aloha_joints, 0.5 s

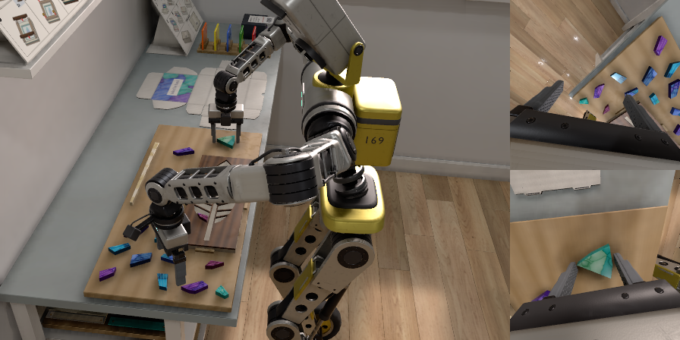R joints 82 74 -110 120 74 -68 -45, 333 -313 39, 0 0 -100, -100 -8 0, 67. L joints -32 119 15 109 -72 65 -123, 386 379 172, 0 1 -100, 50 -87 -1, 110. Torso joints 430. Base. Camera 180 1257 1097, 3 -80 -60, -100 -6 3
[-0.555, 2.076, 0.265, 1.910, -1.256, 1.128, -2.142, 1.00, 1.428, 1.290, -1.913, 2.095, 1.284, -1.183, -0.787, 0.61, 0.430, 0.000, 0.000, 0.000]

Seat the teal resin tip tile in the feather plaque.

[-0.554, 2.075, 0.264, 1.911, -1.256, 1.129, -2.142, 1.00, 1.441, 1.300, -1.901, 2.108, 1.297, -1.204, -0.791, 0.53, 0.430, 0.000, 0.000, 0.000]
